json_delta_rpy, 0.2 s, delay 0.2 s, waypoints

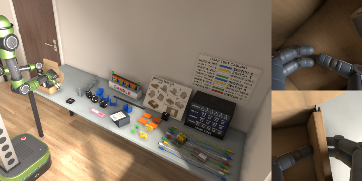R 499 -104 16, 31 -9 -95, -1 -100 9, 11, tips 0 -12 123, 12 15 128, -12 16 128. L 476 26 0, 26 -6 -96, -66 -74 -13, 4, tips 0 8 124, 12 -13 130, -12 -11 126. Base. Camera -584 -1607 1143, 74 41 -54, 52 -85 7

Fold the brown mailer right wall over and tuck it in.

{"right": {"position": {"x": -1.1, "y": -2.8, "z": -0.1}, "rotation": {"roll": 5.5, "pitch": 0.4, "yaw": 1.9}, "grip": 0.00, "thumb": {"thumb_x": 0.0, "thumb_y": 10.1, "thumb_z": -1.9}, "index": {"index_x": 0.0, "index_y": -14.7, "index_z": -5.7}, "middle": {"middle_x": 0.0, "middle_y": -14.0, "middle_z": -5.0}}, "left": {"position": {"x": -2.1, "y": 1.6, "z": -9.9}, "rotation": {"roll": -0.2, "pitch": 0.2, "yaw": 0.5}, "grip": 0.07, "thumb": {"thumb_x": 0.0, "thumb_y": 6.0, "thumb_z": 5.0}, "index": {"index_x": 0.0, "index_y": 1.0, "index_z": 0.0}, "middle": {"middle_x": 0.0, "middle_y": -1.3, "middle_z": 4.1}}, "base": {"forward": -0.1, "left": -0.5, "turn_left": 0.0}}
